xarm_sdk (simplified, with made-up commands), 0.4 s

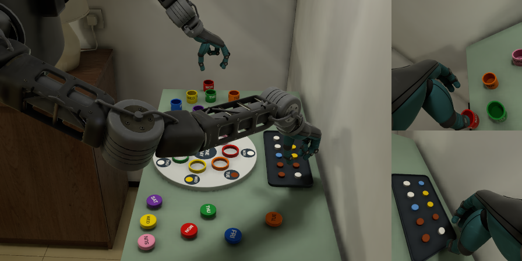R 684 -42 89, -1 -1 -100, 79 61 -1, 32, tips 15 23 124, 24 70 125, 6 70 125, -10 40 65. L 452 429 107, 0 0 -100, -94 -35 0, 57, tips 15 -11 124, 24 -83 125, 7 -83 125, -10 -40 66. Base. Camera 493 -952 799, -6 82 -57, 100 7 -1
right.set_servo_cartesian([684.3, -42.3, 88.6, -179.2, -0.2, 127.9])
right.set_gripper_position(286)
right.move_thumb(15.1, 22.7, 123.9)
right.move_index(23.6, 70.0, 124.9)
right.move_middle(5.9, 70.1, 125.0)
right.move_ring(-9.9, 40.3, 65.5)
left.set_servo_cartesian([452.0, 429.1, 107.0, 179.8, -0.2, -69.3])
left.set_gripper_position(507)
left.move_thumb(14.9, -10.9, 124.5)
left.move_index(23.8, -83.4, 125.4)
left.move_middle(6.7, -83.0, 125.3)
left.move_ring(-10.0, -40.1, 65.7)
base.move(0.0, 0.0, 0.0)

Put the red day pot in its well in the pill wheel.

right.set_servo_cartesian([697.7, -24.1, 40.8, -179.8, 0.1, 135.2])
right.set_gripper_position(294)
right.move_thumb(15.1, 22.7, 124.9)
right.move_index(23.6, 71.0, 124.9)
right.move_middle(6.0, 71.1, 125.0)
right.move_ring(-9.9, 40.3, 66.5)
left.set_servo_cartesian([437.7, 445.1, 63.7, 179.7, -0.2, -65.3])
left.set_gripper_position(516)
left.move_thumb(15.0, -10.0, 124.5)
left.move_index(23.8, -83.9, 125.3)
left.move_middle(6.8, -83.4, 125.4)
left.move_ring(-10.0, -40.2, 65.9)
base.move(-0.1, 0.0, 0.0)
